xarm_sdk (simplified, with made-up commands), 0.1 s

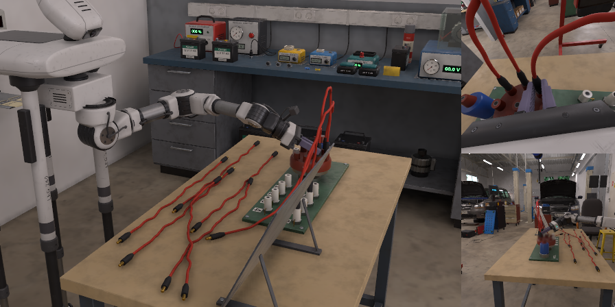R 916 255 955, 85 22 -47, 26 -97 1, 14. Base. Camera 1331 -1377 1566, -38 86 -35, 91 41 0
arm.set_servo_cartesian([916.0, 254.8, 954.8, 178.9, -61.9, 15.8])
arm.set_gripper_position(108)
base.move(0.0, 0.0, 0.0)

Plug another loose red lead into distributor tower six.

arm.set_servo_cartesian([916.6, 255.7, 940.4, 179.0, -60.6, 15.9])
arm.set_gripper_position(4)
base.move(0.2, 0.3, 0.0)
